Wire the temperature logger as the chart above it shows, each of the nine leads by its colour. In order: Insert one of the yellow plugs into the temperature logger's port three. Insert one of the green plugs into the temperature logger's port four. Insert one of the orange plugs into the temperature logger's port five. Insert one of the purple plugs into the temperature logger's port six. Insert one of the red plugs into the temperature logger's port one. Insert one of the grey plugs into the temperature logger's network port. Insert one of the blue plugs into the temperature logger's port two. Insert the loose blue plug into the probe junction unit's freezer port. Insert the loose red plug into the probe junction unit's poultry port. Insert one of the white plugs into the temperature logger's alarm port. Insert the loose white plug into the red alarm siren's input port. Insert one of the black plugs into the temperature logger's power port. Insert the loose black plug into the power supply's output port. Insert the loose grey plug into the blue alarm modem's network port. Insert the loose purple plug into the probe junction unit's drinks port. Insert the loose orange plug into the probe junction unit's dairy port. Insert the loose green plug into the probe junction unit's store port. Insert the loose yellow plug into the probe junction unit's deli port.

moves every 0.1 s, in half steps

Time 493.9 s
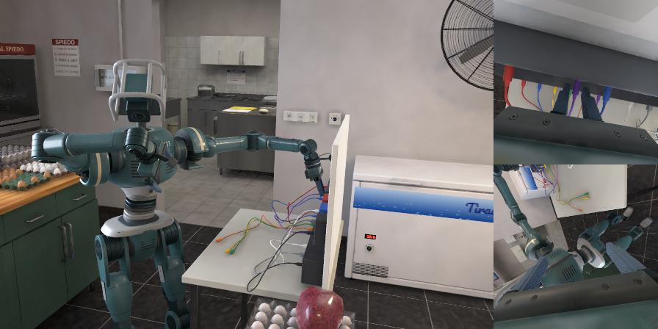C514 R436591583518563576481578440110e355567564 L586642699534594490472500404023e509595752

L466474509500504500500
L435468520499518497500
L406476528499534497504
L387488527497548498500
L377502521497558498500
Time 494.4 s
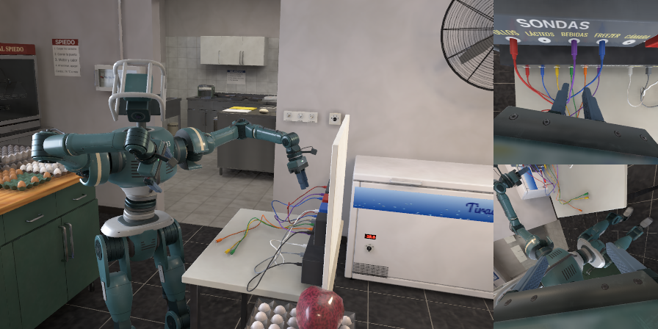C514 R436591583518563576481578440110e355567564 L564637704533592480447500415027e495584766

L377516506497564498500e408468558
L384528492494568498500e425490542
L394536480494570498500e446502529
L400540474494570498500
L405542470494572498500
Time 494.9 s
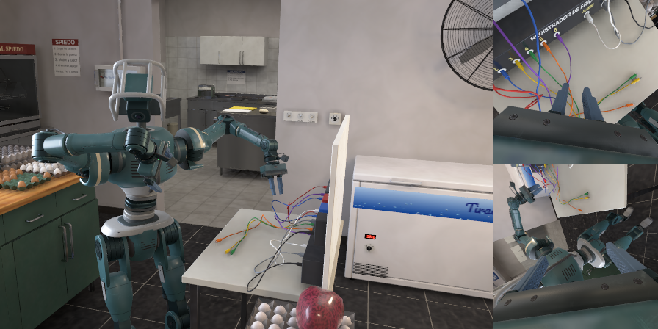C514 R436591583518563576481578440110e355567564 L535645701517590460407501462027e476580777

L410542470493570500500
L411542469494570501500
L411540469494568501500
L408542469494570501500
L406544468494570501500
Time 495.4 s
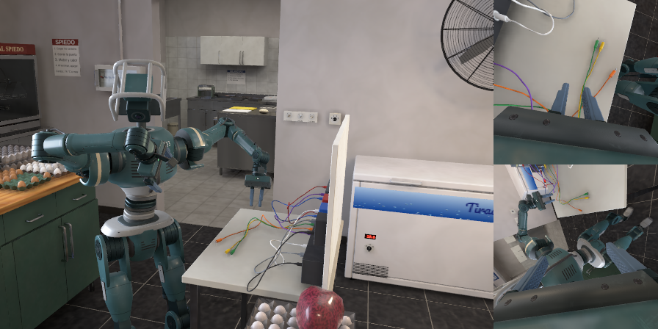C514 R436591583518563576481578440110e355567564 L513655694491588454402500520027e476584777

L403544466493568503500
L398546466495568504500e546524480
L394552465495566504500e559522471
L397556465495560504500e571524456
L410568470498548503500
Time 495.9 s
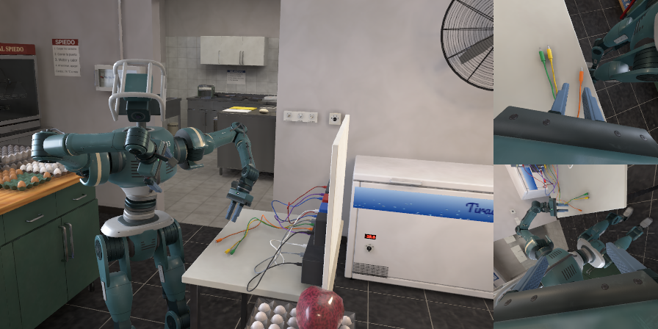C514 R436591583518563576481578440110e355567564 L483671683461585466434500575027e490589770

L422576476499536502500
L454566487499520502500
L480550494
L496528500
L500512500
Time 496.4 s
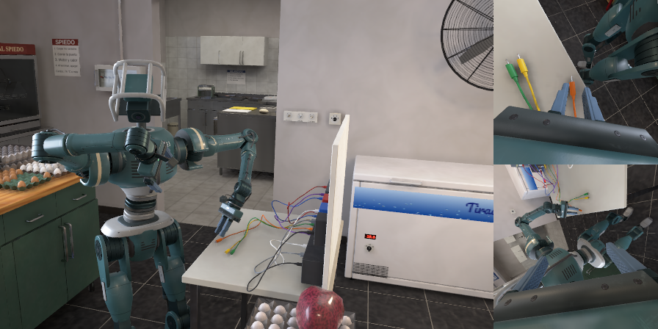C514 R436591583518563576481578440110e355567564 L474684681456585471444500583027e503595759

hold
hold
L500500500
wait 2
L503502499500494500500
L504506498500484500500
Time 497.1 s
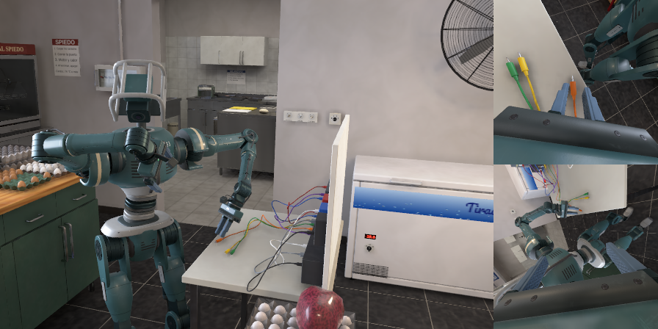C514 R436591583518563576481578440110e355567564 L475685681457585469442500581027e503595759

L504510498500478500500
L503512499500484500500
L502512501
L501512498
L500512500
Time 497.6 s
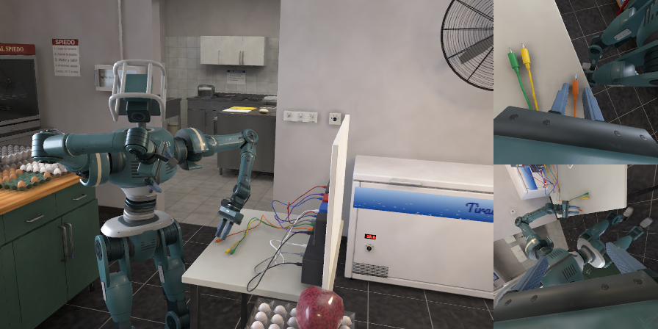C514 R436591583518563576481578440110e355567564 L475688680460585465434500575027e503595759

L500512500
L500512500
L500512500
L500512500
L500512500
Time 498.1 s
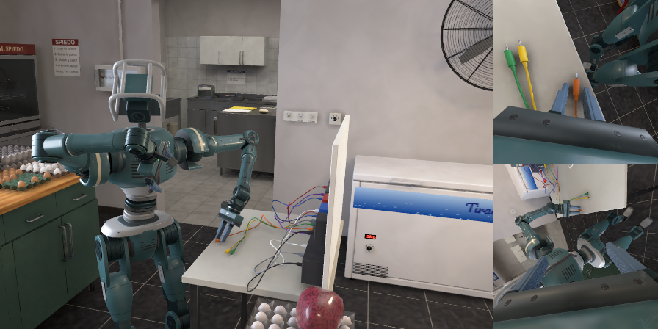C514 R436591583518563576481578440110e355567564 L475690680460585465434500576026e504596758

L500500500
hold
hold
hold
hold
hold
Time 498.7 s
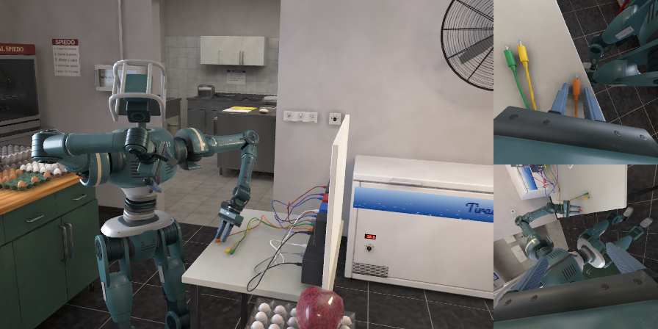C514 R436591583518563576481578440110e355567564 L475690680460585465434500576027e504596758

L500500500500500500473
hold
hold
hold
hold
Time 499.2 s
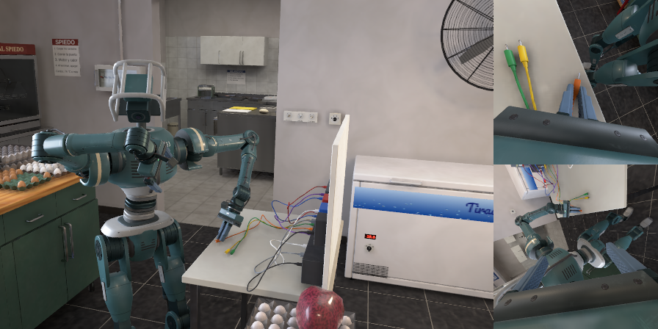C514 R436591583518563576481578440110e355567564 L475690680460585465434500576011e504596758

hold
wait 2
L503482509
L509464523
L524458556
L534466588
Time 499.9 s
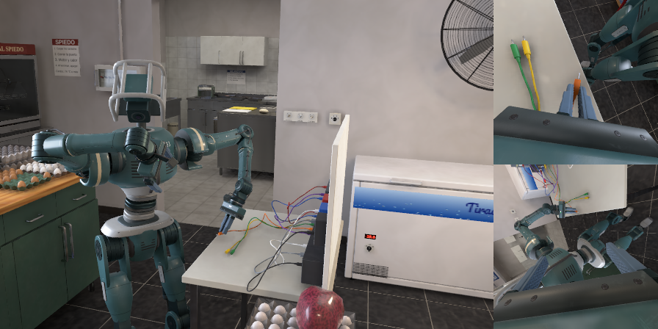C514 R436591583518563576481578440110e355567564 L479683689460585465434500575011e497591764

L542476608e411450561
L543484614
L548486614
L550484611499500502500
L553478610500490500500
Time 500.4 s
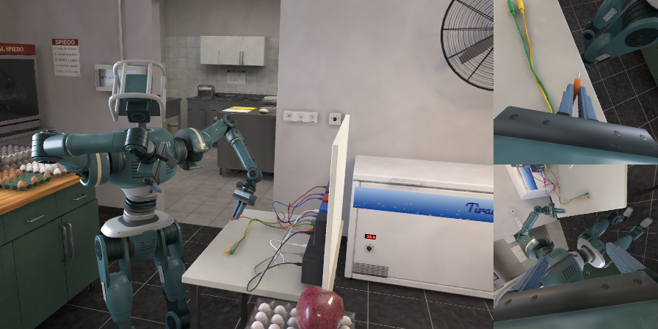C514 R436591583518563576481578440110e355567564 L492678719460585464433500574011e476581777

L552470607500478500500
L553462603500464500500
L556452598500452500500
L561436579500442500500
L564424556501436498500
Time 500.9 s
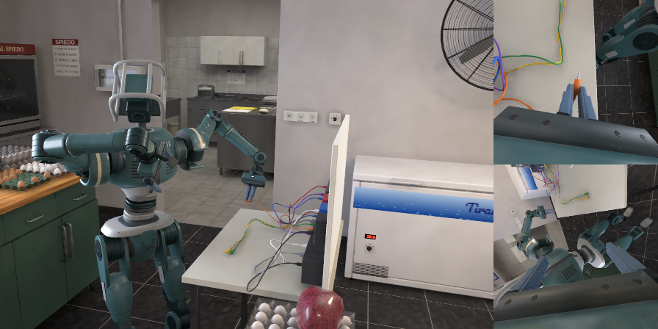C514 R436591583518563576481578440110e355567564 L508665744479585451409500541011e459576781

L564418527501432498500
L561418501500430500500
L566428483500430500500
L569442473500430500500
L575456465500430500500e502474489
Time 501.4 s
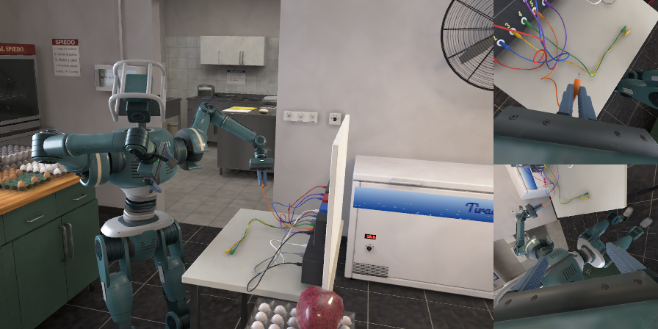C514 R436591583518563576481578440110e355567564 L523647743509585448401500484011e451567779

L582464458500428500500e512484493
L585472453500430500500e529480488
L591474451500430500500e553456470
L596480447501430498500e580434447
L600486448501434498500e595432430
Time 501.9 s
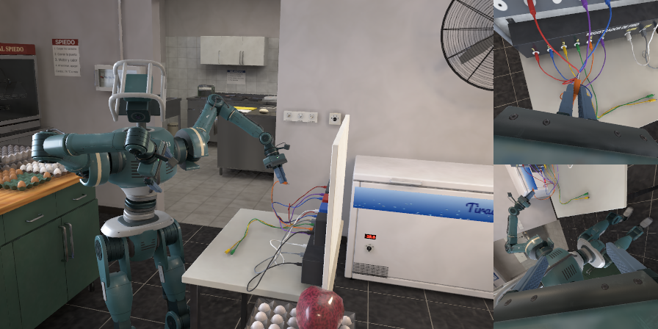C514 R436591583518563576481578440110e355567564 L549639729540585466435501424011e462556772

L605498448501438498500e607450422
L613506449500442500500e615472414
L616514453498454499500e611496419
L612516458499468497500
L590512470499482497500
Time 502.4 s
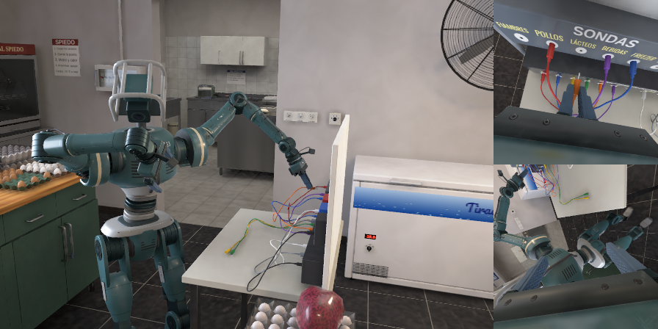C514 R436591583518563576481578440110e355567564 L578641716551585484470500404011e491551751

L563508483
L537502495
L517500499
hold
hold
hold
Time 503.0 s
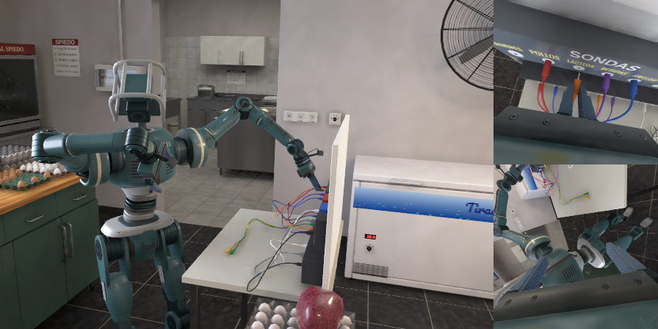C514 R436591583518563576481578440110e355567564 L585642714551584485472500404011e497556749

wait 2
L502498501
L507500500
L510502499
L510504499500498500500
L511502498
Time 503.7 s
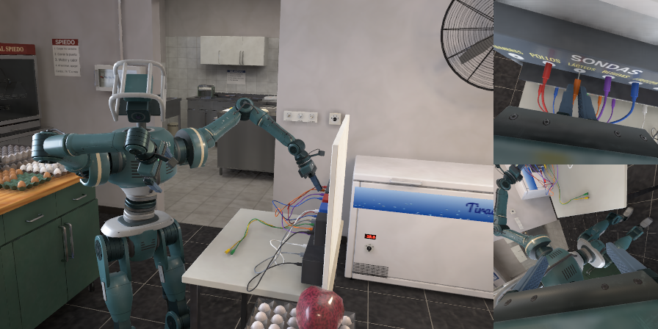C514 R436591583518563576481578440110e355567564 L586642714551584485472500404011e498558749

L512500496501500498500
L512500496
L512500496
L512498496498500499500
L515498495498500496500
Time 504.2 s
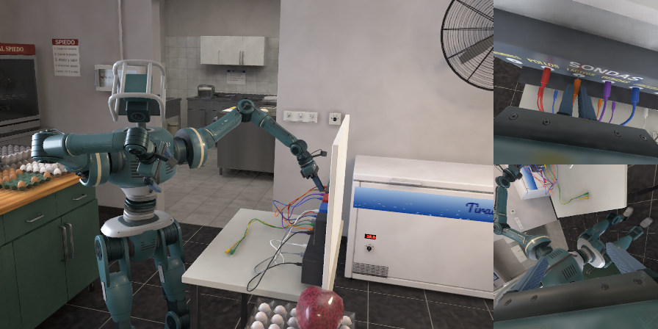C514 R435591583518563576481578440110e355567564 L588642714551585486473500404011e500560748

L518498495
L518498495499500494500
L523498494497500493500
L526498493498500492500
L529496492498500492500
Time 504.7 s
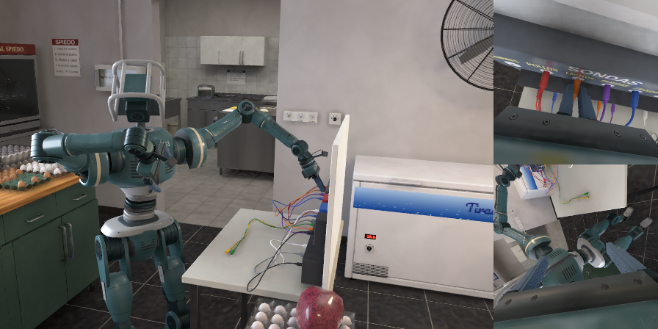C514 R435591584518563576481578440110e355567564 L590643713553584485473500404011e501561748

L529496492498500492500
L523496494497500493500
L518496495498500496500
L514498497
L508498498499500497500
